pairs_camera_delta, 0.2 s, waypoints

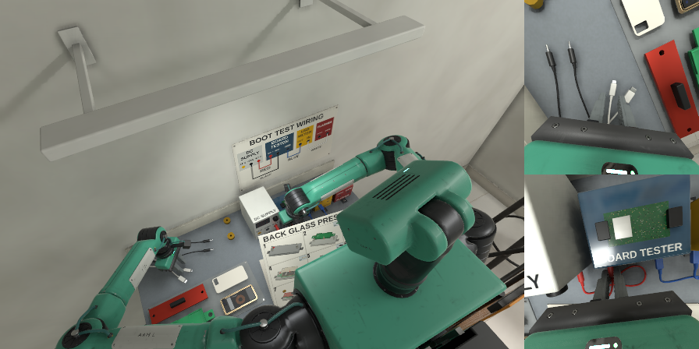R 116 194 1211, -2 50 87, 89 -38 24, 9. L -302 340 1130, 25 64 72, -17 76 -62, 23. Base. Camera 1108, -5 -64 -77

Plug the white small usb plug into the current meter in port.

R: position x=+0 y=+1 z=-1 rotation rx=+0.1 ry=-0.2 rz=+0.0 grip=-9 | L: position x=+0 y=+0 z=+1 | base forward=+0 left=+0 turn_left=+0.0
